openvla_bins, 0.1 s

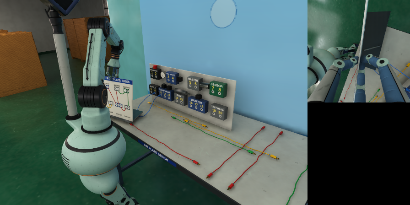R -309 -174 1490, -20 95 25, 84 4 54, 0, tips 0 -5 146, 9 5 143, 1 8 144. Base. Camera 738, -7 -91 -41

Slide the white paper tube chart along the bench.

122 127 133 128 128 128 90 128 128 128 128 128 128 128 127 128 128 128 128
